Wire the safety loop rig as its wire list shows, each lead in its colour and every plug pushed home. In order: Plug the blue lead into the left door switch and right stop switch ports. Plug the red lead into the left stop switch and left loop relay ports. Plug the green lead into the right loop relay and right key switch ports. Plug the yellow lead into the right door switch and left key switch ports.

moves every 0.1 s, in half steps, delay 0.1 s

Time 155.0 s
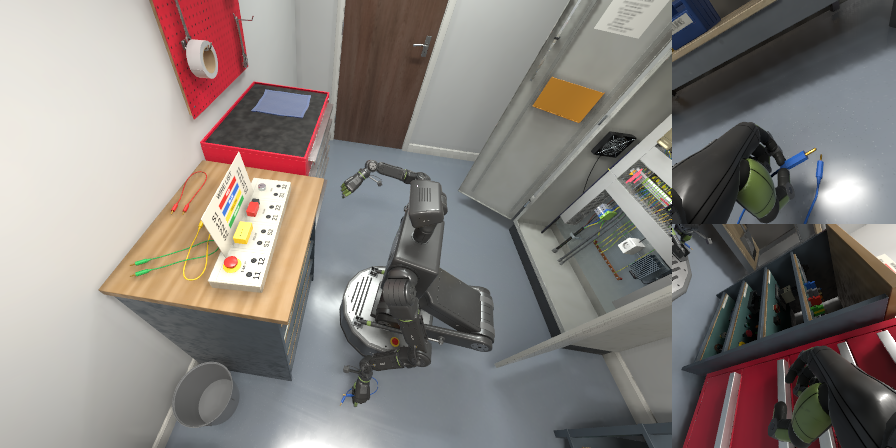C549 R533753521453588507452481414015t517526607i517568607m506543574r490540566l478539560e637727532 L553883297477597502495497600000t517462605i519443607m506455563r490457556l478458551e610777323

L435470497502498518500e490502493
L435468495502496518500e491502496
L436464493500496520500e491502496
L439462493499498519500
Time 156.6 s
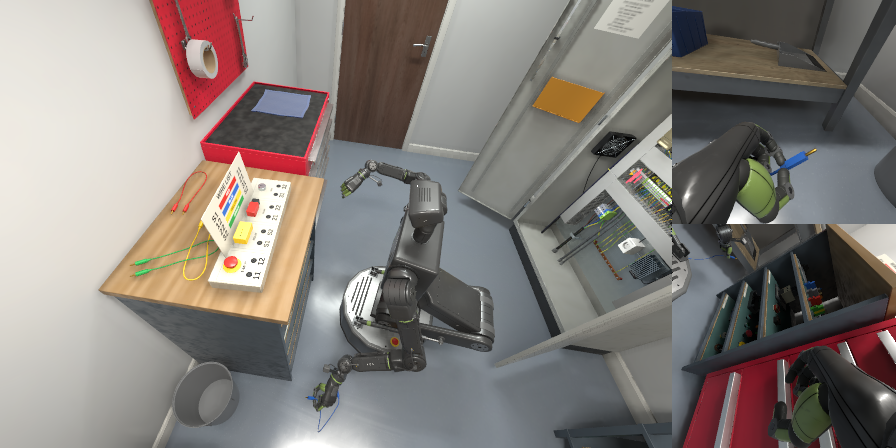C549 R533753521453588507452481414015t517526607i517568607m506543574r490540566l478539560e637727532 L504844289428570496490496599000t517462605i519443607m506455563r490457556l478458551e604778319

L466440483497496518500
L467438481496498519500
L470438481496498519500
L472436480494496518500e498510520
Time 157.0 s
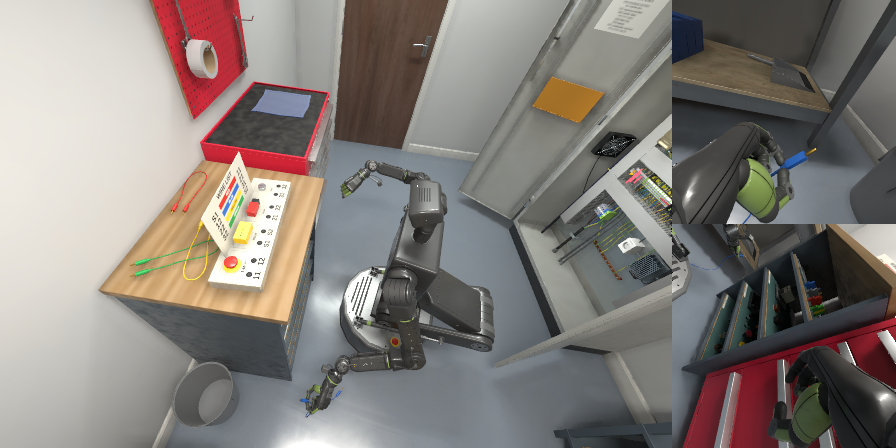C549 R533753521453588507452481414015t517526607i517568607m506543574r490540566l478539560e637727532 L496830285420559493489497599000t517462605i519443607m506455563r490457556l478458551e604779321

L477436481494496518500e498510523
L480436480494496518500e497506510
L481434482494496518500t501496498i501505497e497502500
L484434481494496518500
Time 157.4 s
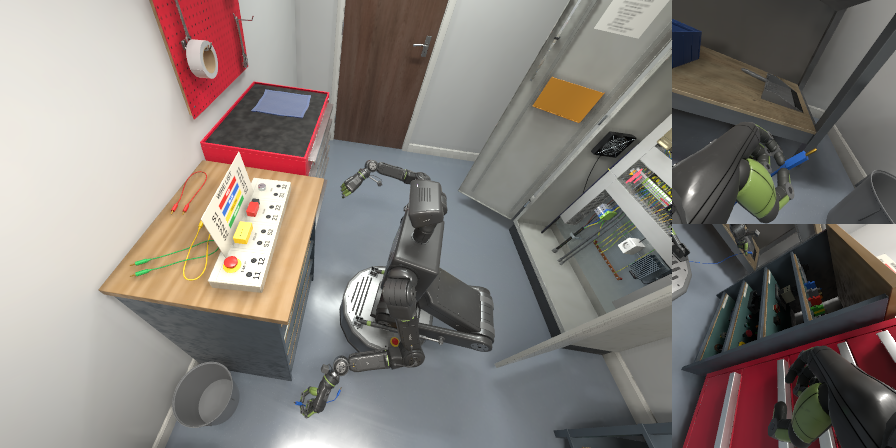C549 R533753521453588507452481414015t517526607i517568607m506543574r490540566l478539560e637727532 L491815281413547488486499599000t517462605i519443607m506455563r490457556l478458551e603780324

L487432481493496517500
L488432482493496517500
L492432480493496517500e501498496
L494432481493496517500e500496493
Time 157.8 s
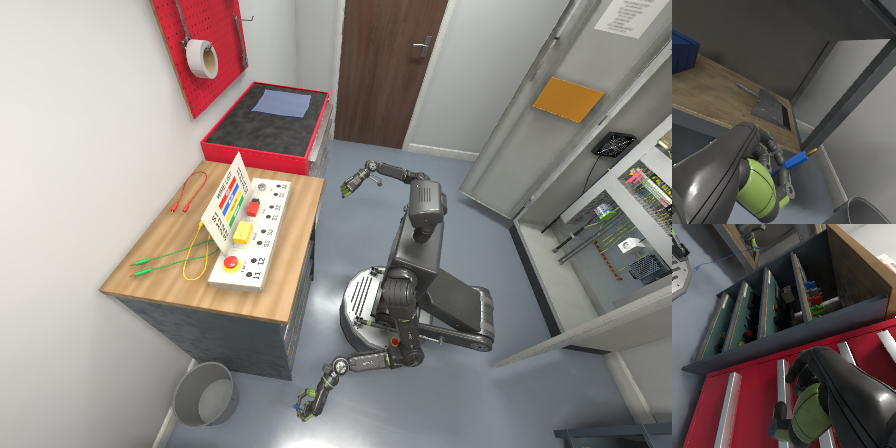C549 R533753521453588507452481414015t517526607i517568607m506543574r490540566l478539560e637727532 L488800277408535484483502599000t517462605i519444607m506455563r490457556l478458551e602781324

L498430482493496517500e501498496
L500430483493496517500
L503432482491496516500
L505434484491496516500e500500500
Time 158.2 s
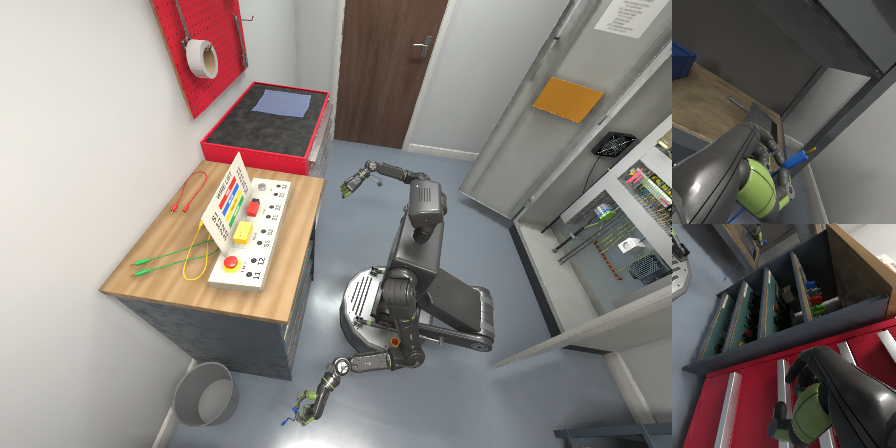C549 R533753521453588507452481414015t517526607i517568607m506543574r490540566l478539560e637727532 L488784273405522480480505598000t517462605i519444607m506455563r490457556l478458551e603780323

L507440487492496514500e501498498
L507448490493496513500e503498500
L506460492495496511500
L505470494495496506500
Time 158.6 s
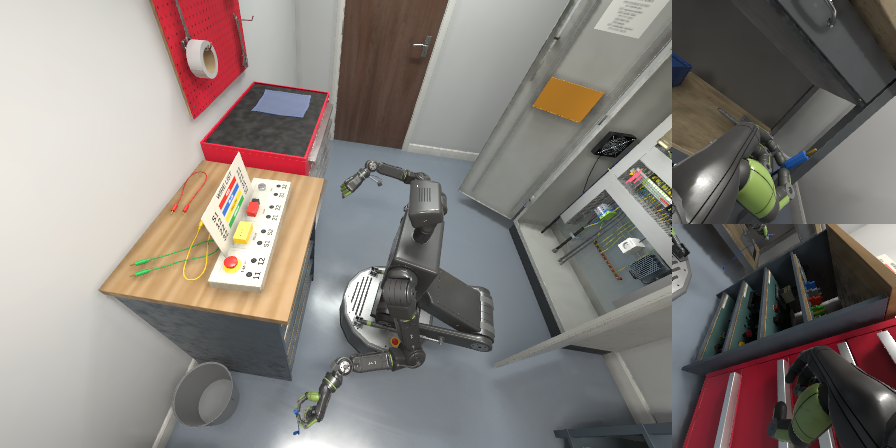C549 R533753521453588507452481414015t517526607i517568607m506543574r490540566l478539560e637727532 L490772270404511476477508597000t517462605i519444607m506455563r490457556l478458551e603780323

L504478495496498505500
L502486497
hold
hold
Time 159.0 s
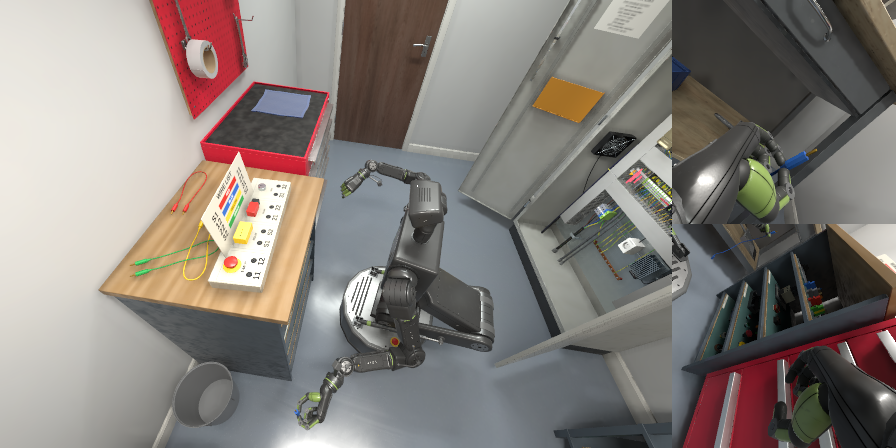C549 R533753521453588507452481414015t517526607i517568607m506543574r490540566l478539560e637727532 L491767269404507475475509597000t517462605i519444607m506455563r490457556l478458551e603780323

hold
hold
hold
hold
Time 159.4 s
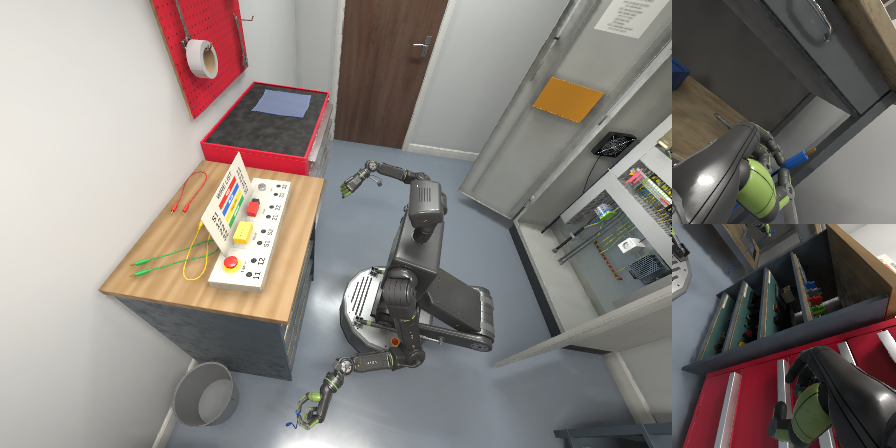C549 R533753521453588507452481414015t517526607i517568607m506543574r490540566l478539560e637727532 L491767269404507475475509597000t517462605i519444607m506455563r490457556l478458551e603780323

hold
hold
hold
hold
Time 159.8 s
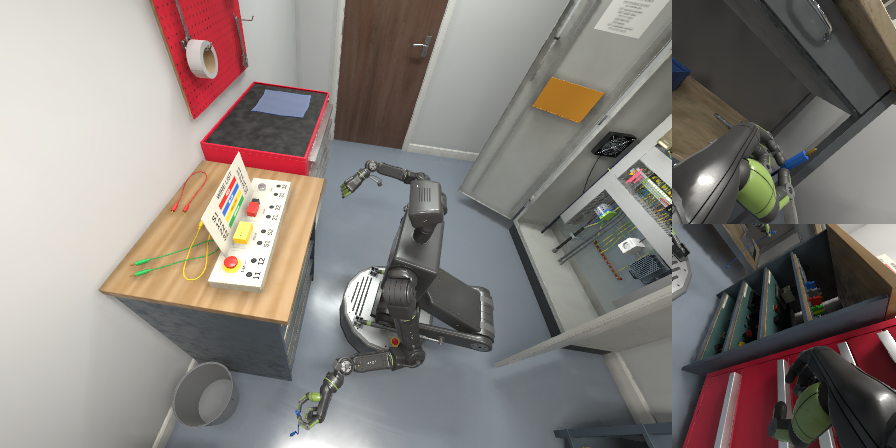C549 R533753521453588507452481414015t517526607i517568607m506543574r490540566l478539560e637727532 L491767269404507475475509597000t517462605i519444607m506455563r490457556l478458551e603780323

L500498500
R497494500 L500494500
R497488500e500490500 L498488499e501488498
R498482499e501482498 L498482499e501478498
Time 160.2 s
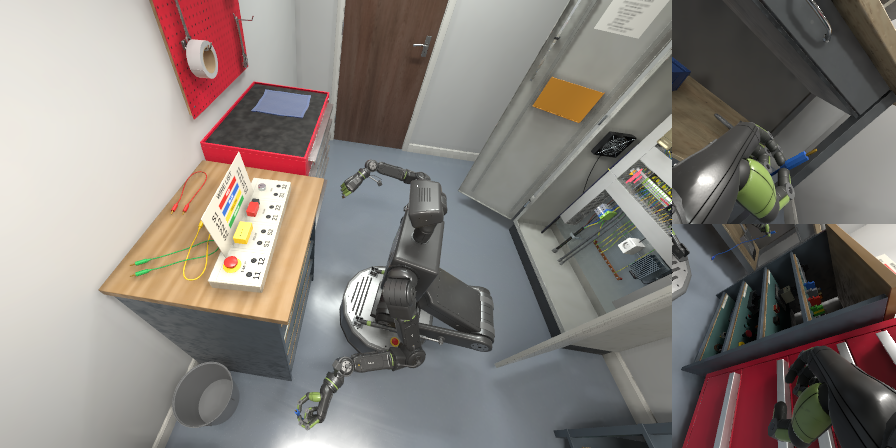C549 R533752521453588507452481414015t517526607i517568607m506543574r490540566l478539560e637727532 L491767269404507475475509597000t517462605i519444607m506455563r490457556l478458551e603780323

R500476500e501476498 L497476500e500472500
R500470500e501472498 L499472502e500470500
R497464500e500466500 L500464500e500464500
R497458500e500460500 L498458499e500460500
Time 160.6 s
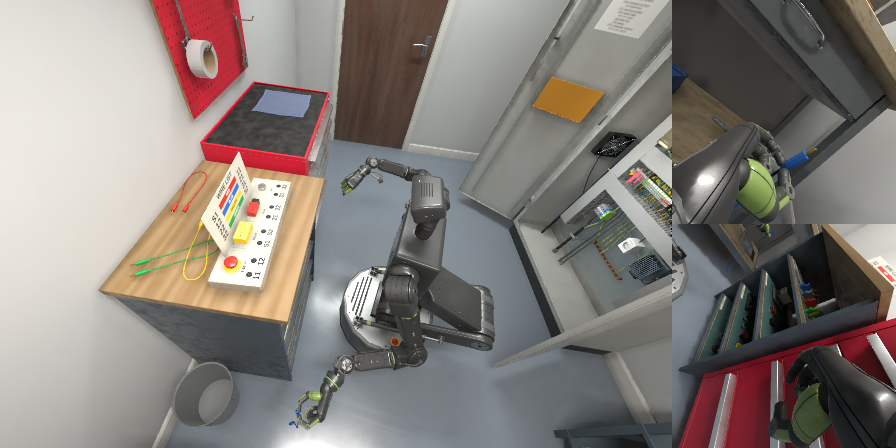C549 R533746521453588507452481414015t517526607i517568607m506543574r490540566l478539560e637722532 L491761269404507475475509597000t517462605i519444607m506455563r490457556l478458551e603775323

R497452500e500456500 L498452499e500456497
R498448499e500456500 L497448500e501456496
R498452499e500458500 L500452500e501456498
R497456500e500458500 L500456500e500458500
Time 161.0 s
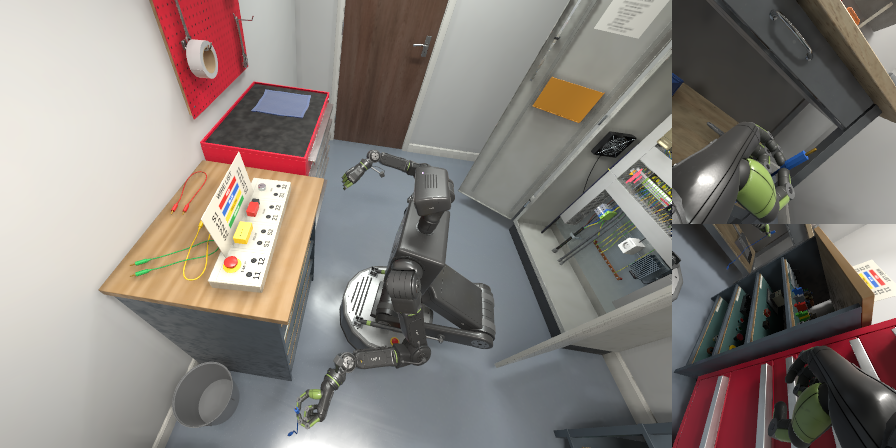C549 R533735521453588507452481414015t517526607i517568607m506543574r490540566l478539560e637712532 L491750269404507475475509597000t517462605i519444607m506455563r490457556l478458551e603765322

R497458500e500460500 L497460500e500458500
R500458500e501460498 L497460500e500458500
R500460500e501460498 L498458499e500458500
R498458499e500460500 L500458500e500458500
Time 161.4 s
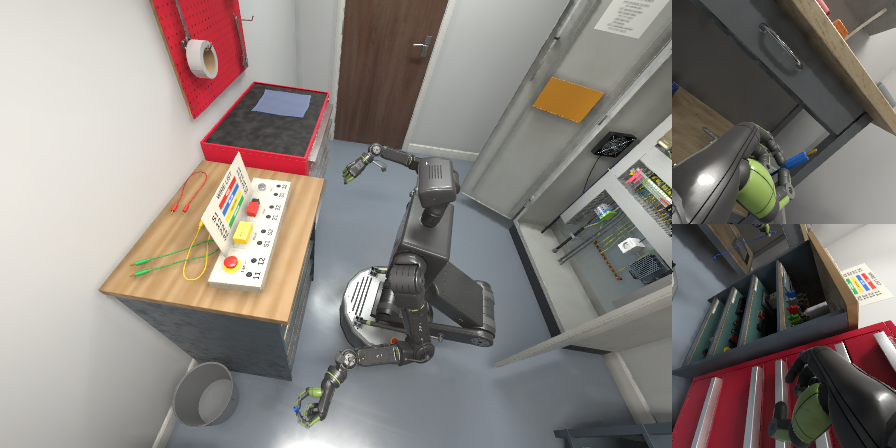C549 R533726521453588507452481414015t517526607i517568607m506543574r490540566l478539560e637703532 L491741269404508475475509597000t517462605i519444607m506455563r490457556l478458551e603756322

R497460500e500460500 L499460502e502460501
R497458500e500460500 L497460500e500460500
R497460500e500460500 L498460499e500460500
R498460499e500462500 L498460499e500460500
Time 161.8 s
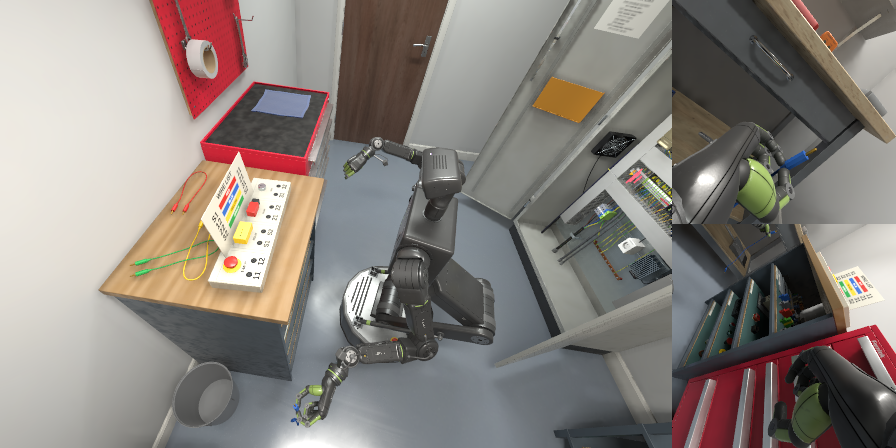C549 R533717521453588507452481414015t517526607i517568607m506543574r490540566l478539560e637694532 L491732269404507475475509597000t517462605i519444607m506455563r490457556l478458551e603747322

R498462499e501462498 L498462499e502460501
R497458500e500460500 L497458500e500458500
R497458500e500458500 L499458502e500458500
R497458500e500460500 L499458502e502460501
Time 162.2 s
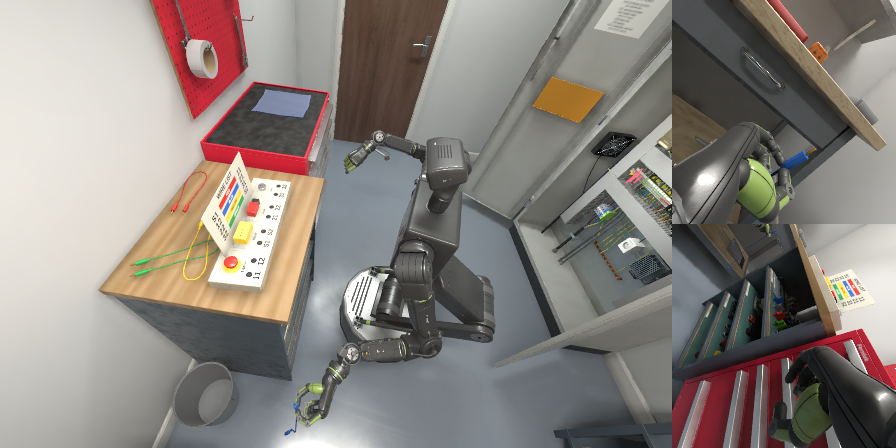C549 R533708521453588507452481414015t517526607i517568607m506543574r490540566l478539560e637685532 L491723269404507475475509597000t517462605i519444607m506455563r490457556l478458551e603738322

R498460499e501462498 L498460499e502460501
R500460500e501462498 L498460499e499460502
R500456500e500460500 L498458499e500458500
R497456500e500458500 L498458499e500458500
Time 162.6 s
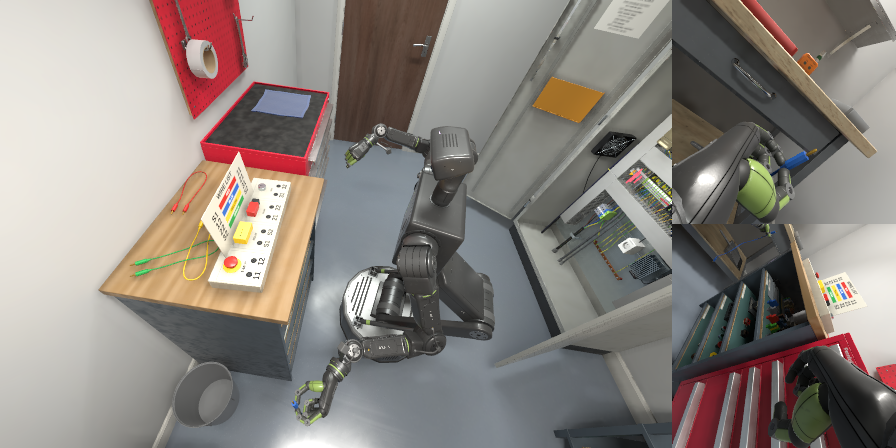C549 R533700521453588507452481414015t517526607i517568607m506543574r490540566l478539560e637677532 L491714269404507475475509597000t517462605i519444607m506455563r490457556l478458551e603729322

R497460500e500458500 L498460499e500458500
R497458500e500458500 L499458502e500458500
R498458499e500460500 L499458502e500458500
R498456499e500458500 L498458499e500458500
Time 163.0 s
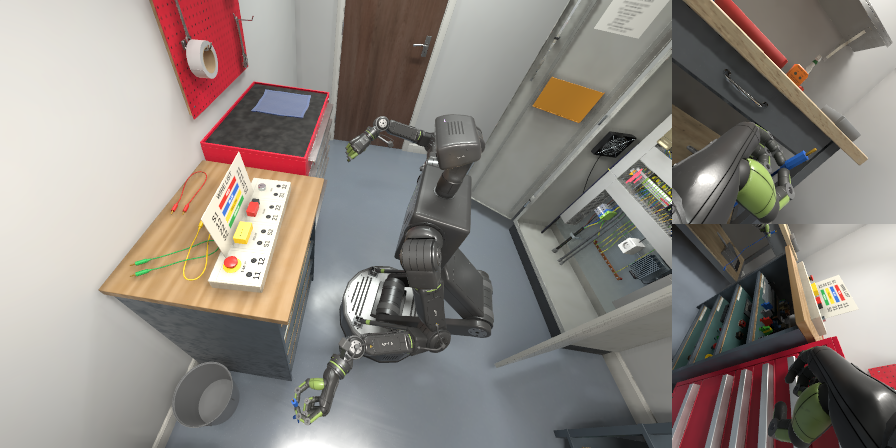C549 R533690521453588507452481414015t517526607i517568607m506543574r490540566l478539560e637667532 L491705270404507475475509597000t517462605i519444607m506455563r490457556l478458551e603720322

R498460499e500460500 L498460499e500460500
R497458500e500460500 L497460500e500460500
R497462500e500460500 L497462500e499460502
R497460500e500460500 L497460500e499458502
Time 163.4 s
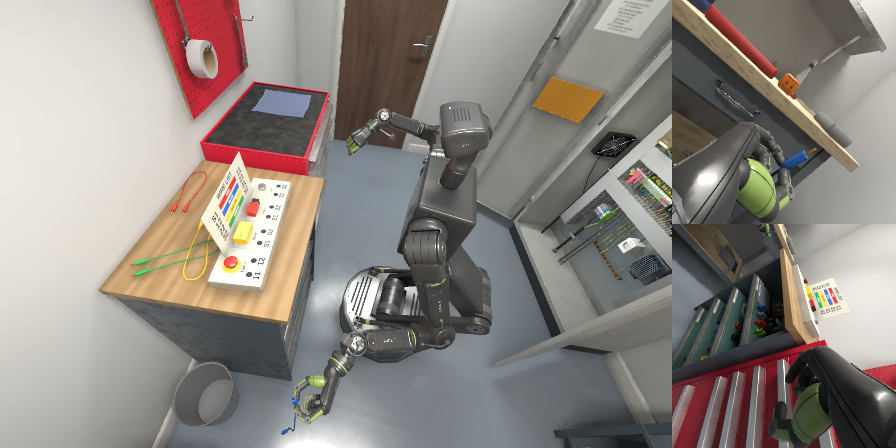C549 R533681521452588507452481414015t517526607i517568607m506543574r490540566l478539560e637658532 L491696269404507475475509597000t517462605i519444607m506455563r490457556l478458551e603711322

R497458500e500458500 L498456499e500458500
R497456500e500458500 L500456500e500458500
R498456499e500458500 L500458500e501458498
R498460499e500460500 L497462500e500460500
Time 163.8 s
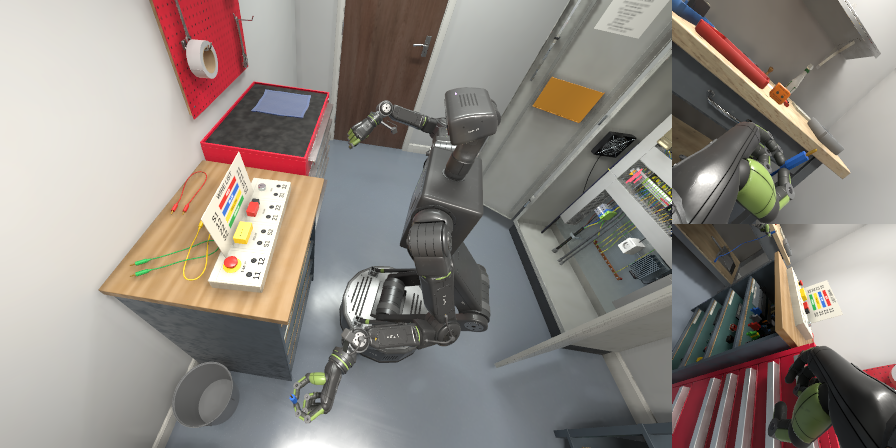C549 R533673521453588507452481414015t517526607i517568607m506543574r490540566l478539560e637649532 L491687269404507475475509597000t517462605i519444607m506455563r490457556l478458551e603702322

R498458499e500458500 L497458500e498460499
R497460500e500460500 L497458500e500460500
R499460502e500460500 L498460499e500460500
R500460500e501462498 L498462499e499460502
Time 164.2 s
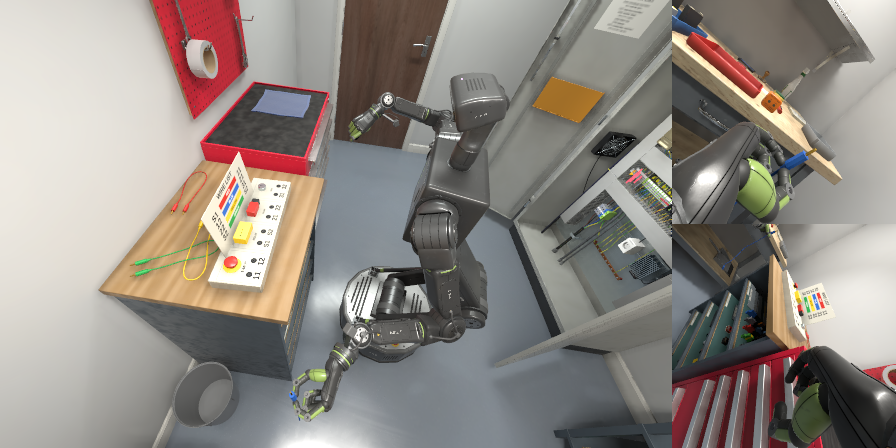C549 R533664521453588507452481414015t517526607i517568607m506543574r490540566l478539560e637640532 L491678269404508475475509597000t517462605i519444607m506455563r490457556l478458551e603693322

R498460499e500460500 L498462499e500460503
R498464499e500460500 L498464499e500460503
R497470500e501462498 L500470500e501462506
R498476499e501472498 L499476502e499470504
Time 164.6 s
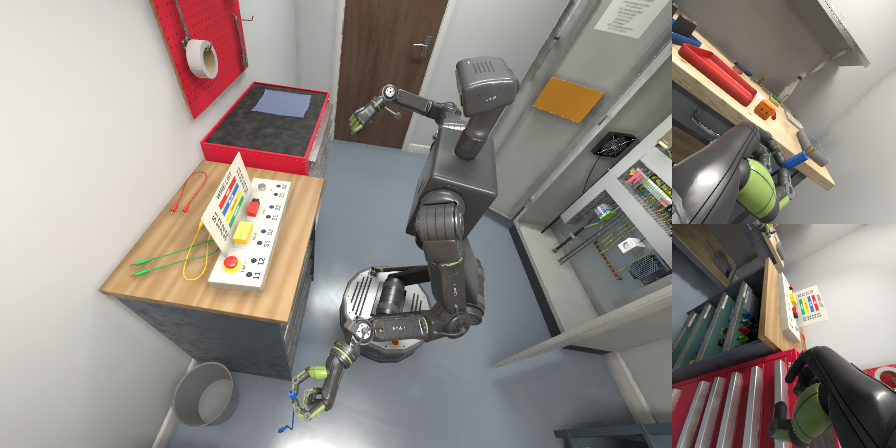C549 R533656521453588507452481414015t517526607i517568607m506543574r490540566l478539560e637632532 L491670269404507475475509597000t517462605i519444607m506455563r490457556l478458551e603685323

R498482499e500482500 L497482500e499482502
R500488500e500492500 L498490499e500490500
Le501496498
hold
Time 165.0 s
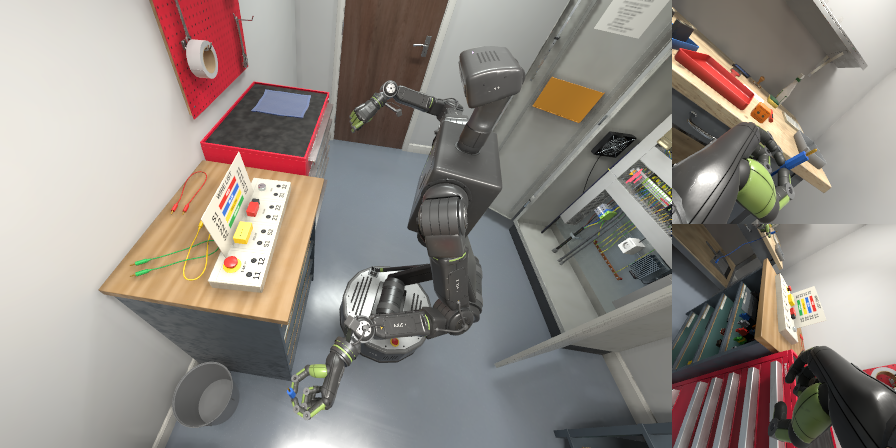C549 R533653521453588507452481414015t517526607i517568607m506543574r490540566l478539560e637628532 L491667269404507475475509597000t517462605i519444607m506455563r490457556l478458551e603680323

R498498499
hold
hold
hold
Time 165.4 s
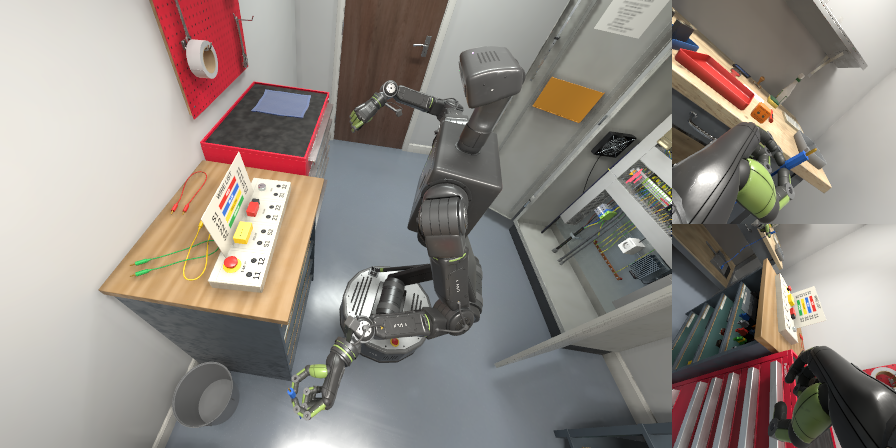C549 R533653521453588507452481414015t517526607i517568607m506543574r490540566l478539560e637628532 L491667269404507475475509597000t517462605i519444607m506455563r490457556l478458551e603680323

hold
R498492499e500492500 L500492500e500492500
R498476499e500478500 L500476500e500478500
R498462499e500462500 L498462499e500464500
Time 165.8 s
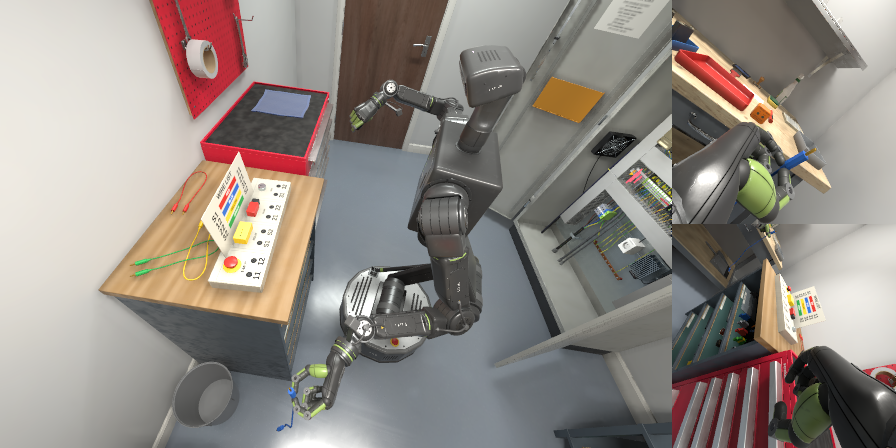C549 R533652521453588507452481414015t517526607i517568607m506543574r490540566l478539560e637627532 L491666269404507475475509597000t517462605i519444607m506455563r490457556l478458551e603679323

R498456499e500456500 L498456499e498458499
R498458499e500458500 L498458499e500458500
R500468500e500468500 L500470500e500466500
L500486500e499484502
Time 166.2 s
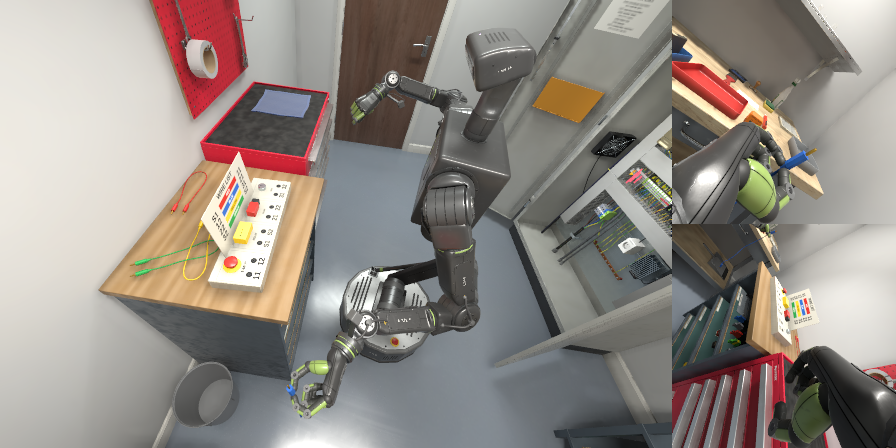C549 R533643521453588507452481414015t517526607i517568607m506543574r490540566l478539560e637618532 L491657269404507475475509597000t517462605i519444607m506455563r490457556l478458551e603671323

Le499498502
hold
hold
R498496499
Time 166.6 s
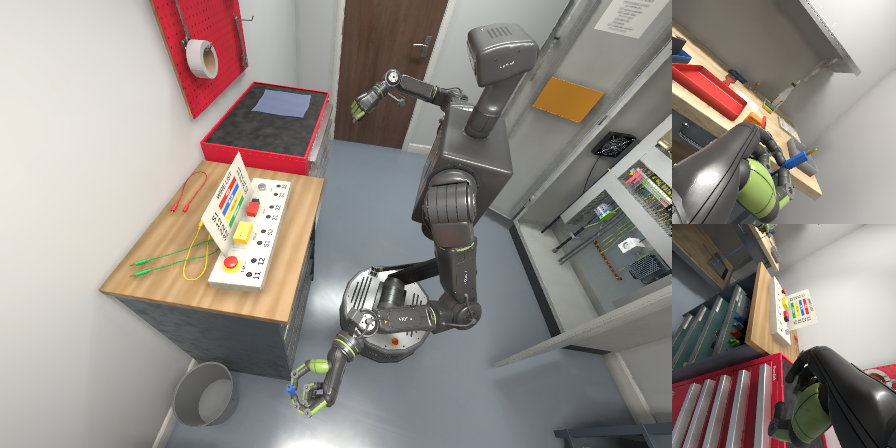C549 R533642521453588507452481414015t517526607i517568607m506543574r490540566l478539560e637617532 L491656269404508475475509597000t517462605i519444607m506455563r490457556l478458551e603669323

hold
hold
hold
hold
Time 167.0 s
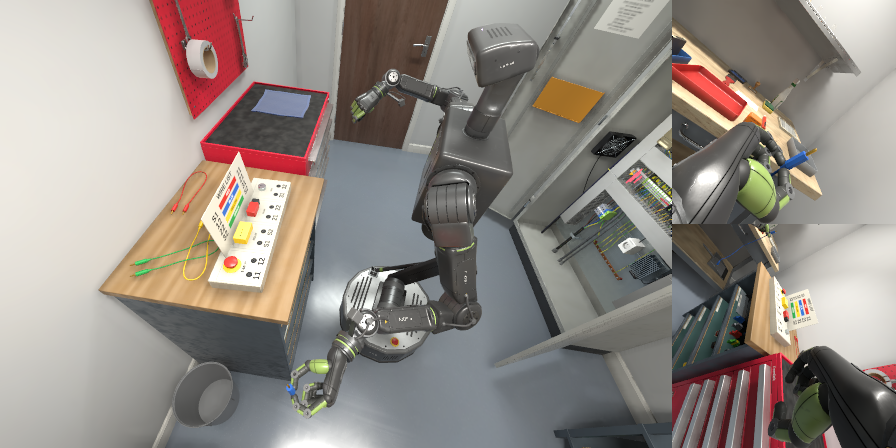C549 R533642521453588507452481414015t517526607i517568607m506543574r490540566l478539560e637616532 L491656269404507475475509597000t517462605i519444607m506455563r490457556l478458551e603669323

hold
hold
hold
hold
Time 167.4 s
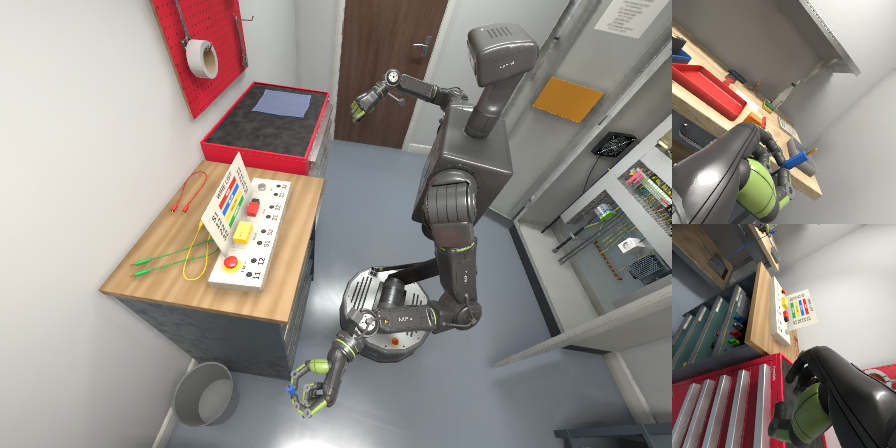C549 R533642521453588507452481414015t517526607i517568607m506543574r490540566l478539560e637616532 L491656269404507475475509597000t517462605i519444607m506455563r490457556l478458551e603669323

hold
hold
hold
hold
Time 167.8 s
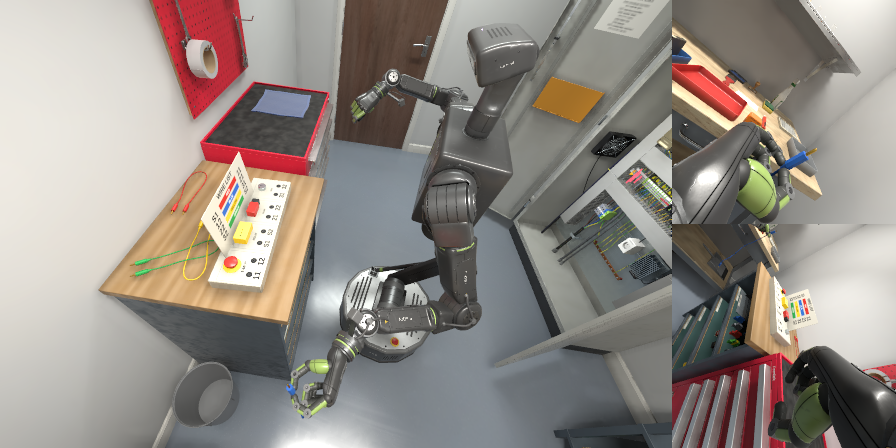C549 R533642521453588507452481414015t517526607i517568607m506543574r490540566l478539560e637616532 L491656269404507475475509597000t517462605i519444607m506455563r490457556l478458551e603669323

hold
hold
hold
hold
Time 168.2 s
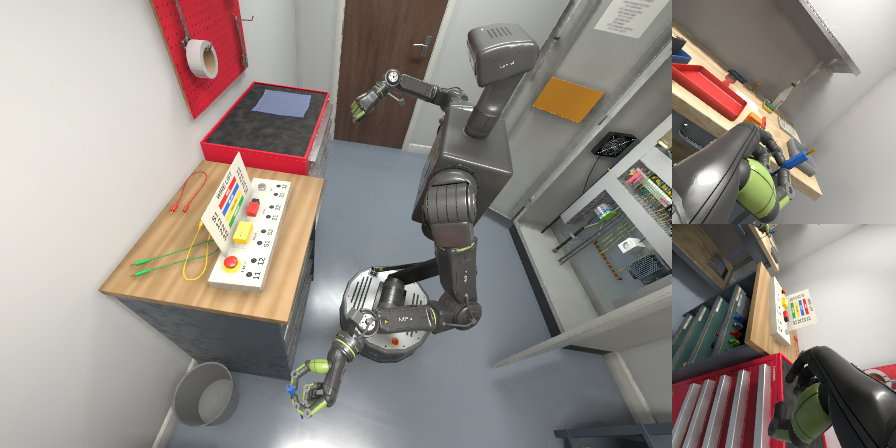C549 R533642521453588507452481414015t517526607i517568607m506543574r490540566l478539560e637616532 L491656269404507475475509597000t517462605i519444607m506455563r490457556l478458551e603669323

hold
hold
hold
hold
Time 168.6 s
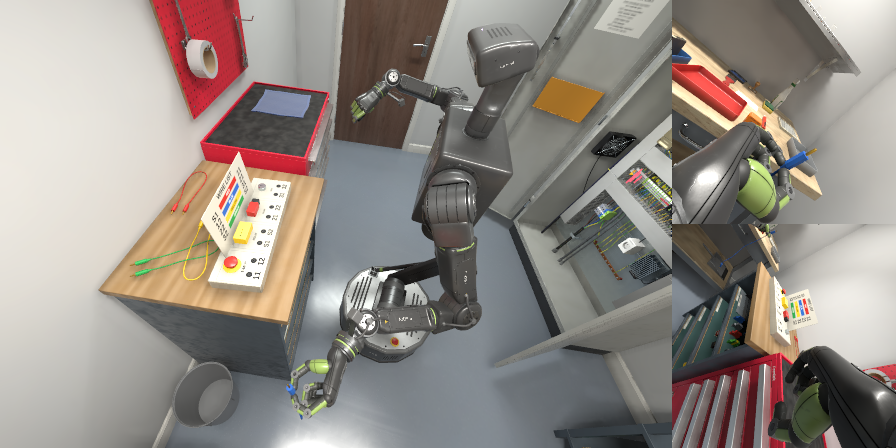C549 R533642521453588507452481414015t517526607i517568607m506543574r490540566l478539560e637616532 L491656269404507475475509597000t517462605i519444607m506455563r490457556l478458551e603669323

hold
hold
hold
hold
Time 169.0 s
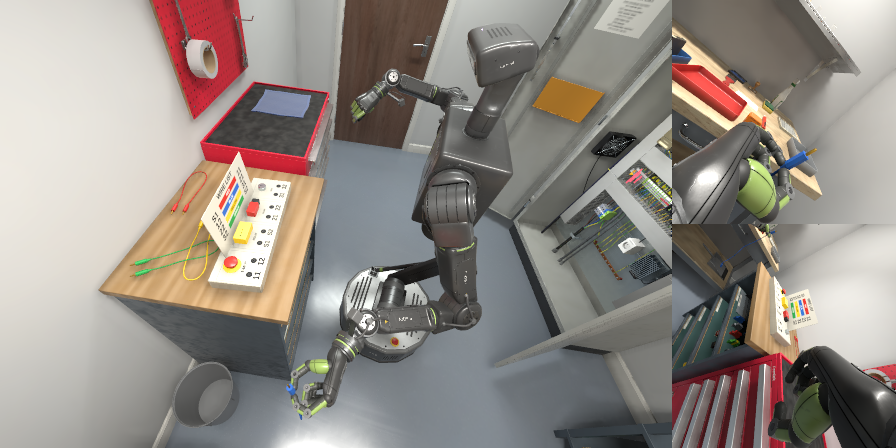C549 R533642521453588507452481414015t517526607i517568607m506543574r490540566l478539560e637616532 L491656269404507475475509597000t517462605i519444607m506455563r490457556l478458551e603669323

hold
hold
hold
hold
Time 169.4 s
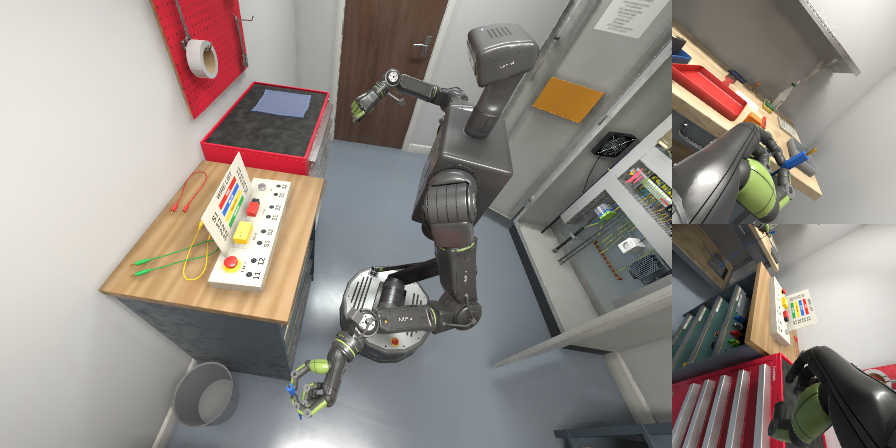C549 R533642521453588507452481414015t517526607i517568607m506543574r490540566l478539560e637616532 L491656269404507475475509597000t517462605i519444607m506455563r490457556l478458551e603669323

hold
hold
hold
hold
hold
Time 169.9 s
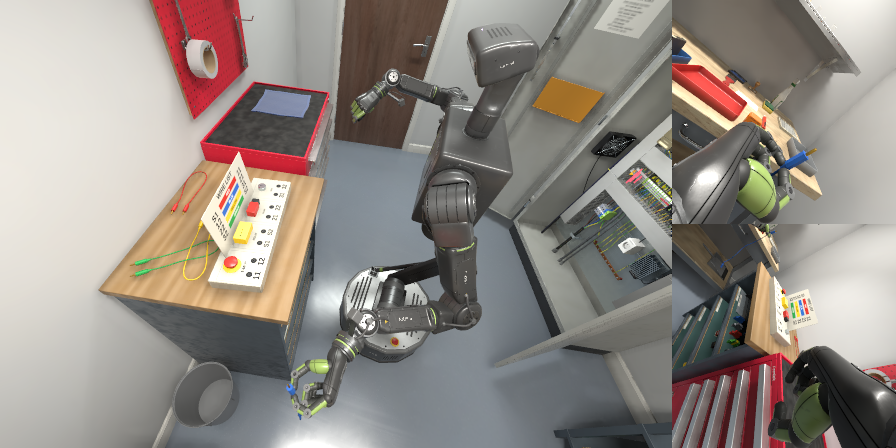C549 R533642521453588507452481414015t517526607i517568607m506543574r490540566l478539560e637616532 L491656269404507475475509597000t517462605i519444607m506455563r490457556l478458551e603669323

hold
hold
R497500488500498503500 L496498499
R493500473502496504500 L493496500
R488502449504494508500 L487492501500502500500
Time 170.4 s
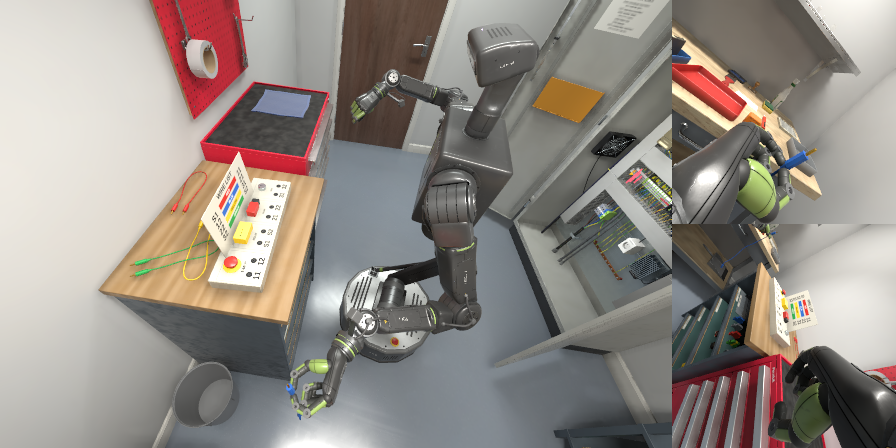C549 R533642519451587507454481414015t517526607i517568607m506543574r490540566l478539560e637617532 L490656270404507475475509597000t517462605i519444607m506455563r490457556l478458551e603669323

R481504427505492514500 L482486502e484506498
R474508402507488517500 L476482502500502500500e475510504
R470510384510486520500e474510506 L472478502500504500500e472506494
R469510376511484523500e457556498 L464474501e471498479
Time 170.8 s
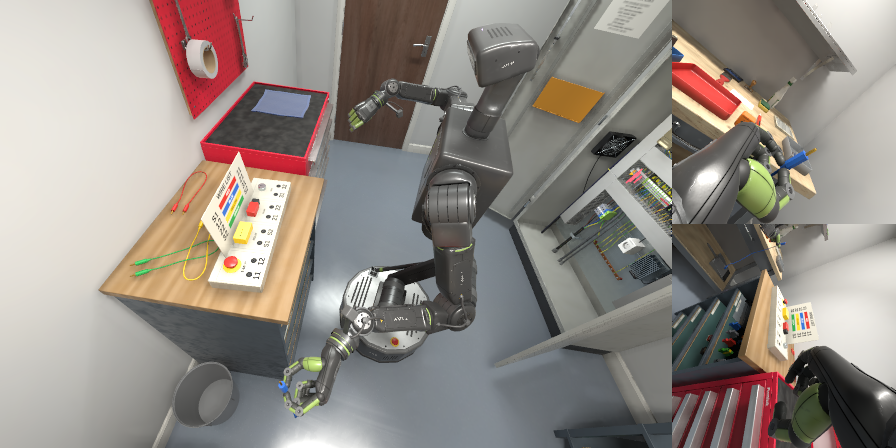C549 R528644502443582508462481410015t517526607i517568607m506543574r490540566l478539560e636615533 L487653270403507476477509597000t517462605i519444607m506455563r490457556l478458551e599670323

R467510372510484524500e440588491 L459470505500504500500
R467510372508484523500e426600479 L454464506500506500500
R467510372508482523500e416606466 L449460505498508499500
R467508375510484524500e411602453 L442454505498508499500
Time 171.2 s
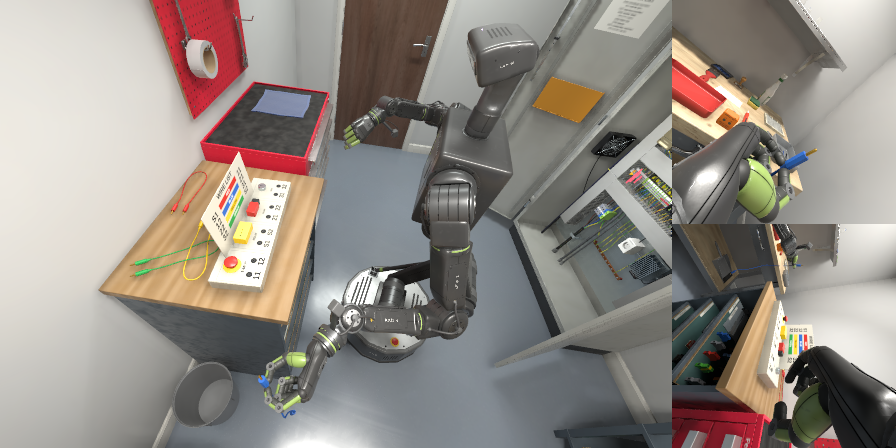C549 R520646474429570505476483405015t517526607i517568607m506543574r490540566l478539560e624631531 L477646271402507480481509598000t517462605i519444607m506455563r490457556l478458551e592669317

R469508376510484524500 L435452507500508500500
R469508376510484524500 L433446508500508500500
R468510378511484523500 L429444510500508500500e429474461
R469510379511484523500 L427440512500510500500e428468460
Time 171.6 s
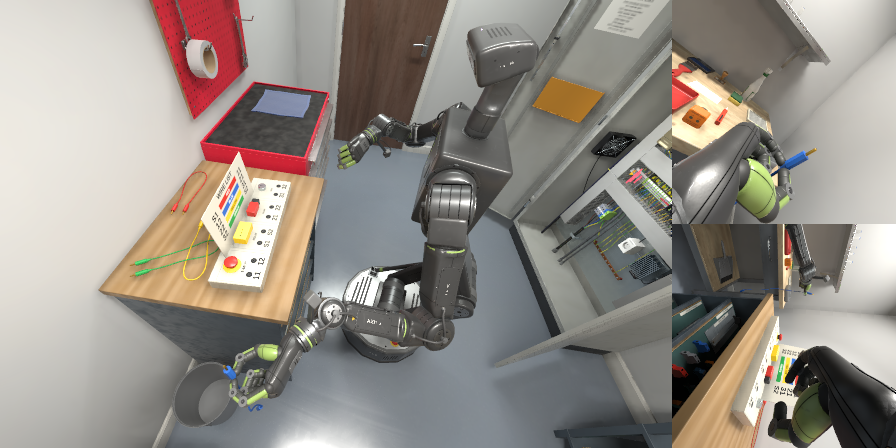C549 R513648447418557501490487401015t517526607i517568607m506543574r490540566l478539560e604652519 L463636273401508486487510599000t517462605i519444607m506455563r490457556l478458551e579666309

R469510379508484523500 L426440510500510500500e427464464
R471510380508484523500 L427440512497510500500e426460469
R472510386509486521500 L429438513497510500500e428456473
R474508402509488519500 L429438513500510500500e430452477
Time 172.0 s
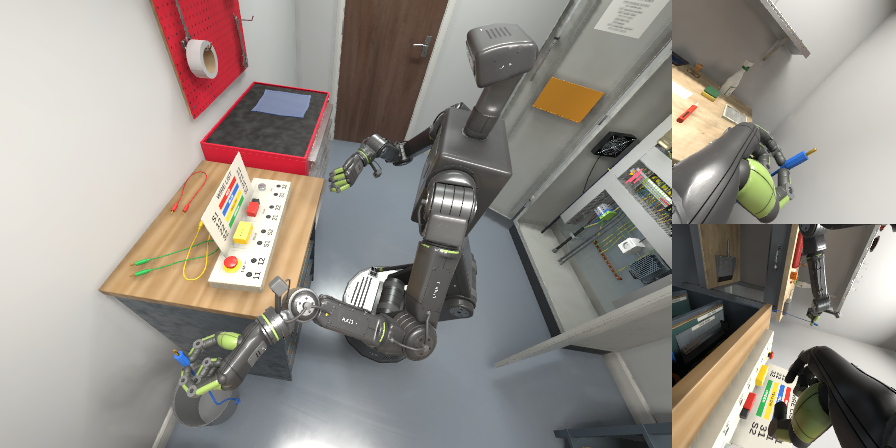C549 R505650420410543494504494400015t517526607i517568607m506543574r490540566l478539560e588664499 L446624275401508493494511599000t517462605i519444607m506455563r490457556l478458551e563658301

R480506422505490516500 L429438513500510500500e430448481
R488506449503492512500 L434438516500510500500e435448485
R493504468503494507500 L442436519500510500500e441448489
L449434522500508500500e446450493
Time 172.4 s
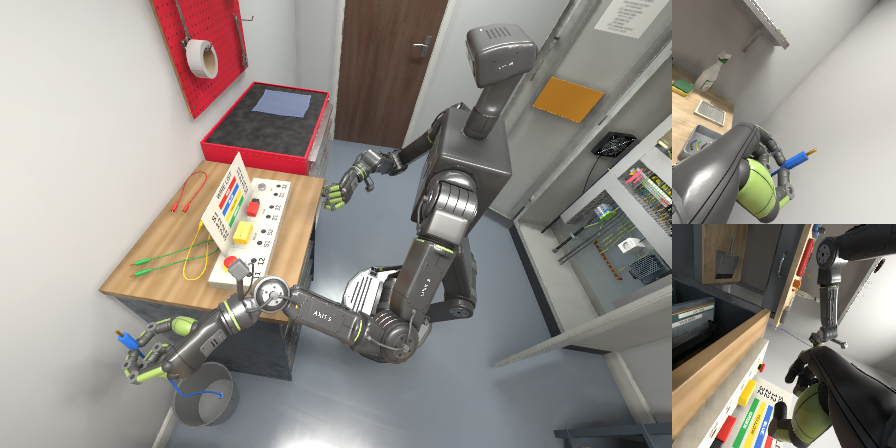C549 R500652404406533490511500401015t517526607i517568607m506543574r490540566l478539560e581668487 L431611278400508500500511599000t517462605i519444607m506455563r490457556l478458551e547648297

R502498497 L457434526500508500500e451454496
R503498502 L467436528500508500500e458458500
L476432530497506500500e463462503
L485432531499506502500e465464504
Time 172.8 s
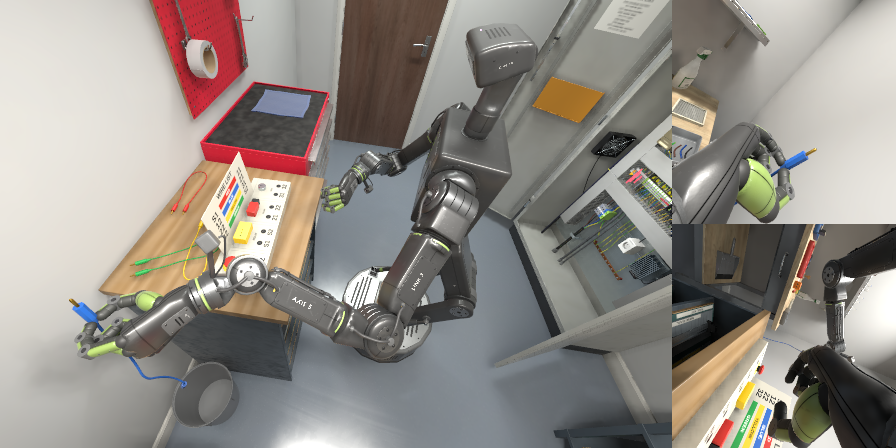C549 R500652402406533489512500401015t517526607i517568607m506543574r490540566l478539560e579668485 L422598283400508505505511599000t517462605i519444607m506455563r490457556l478458551e537637296

L494432535500506500500e469468505
L503430540e470470508
L511430543500504500500e474474508
L520428547e477476508
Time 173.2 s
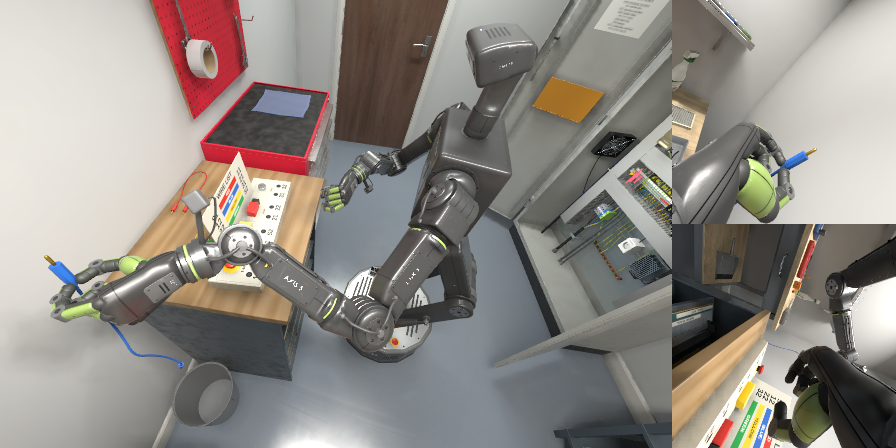C549 R500652402406533489512500401015t517526607i517568607m506543574r490540566l478539560e580668485 L420584290401508507508512599000t517462605i519444607m506455563r490457556l478458551e530630297

L529428548499502502500e477476508
L535428550e477478511
L541426552e475476514
L543424553500502500500e469470519
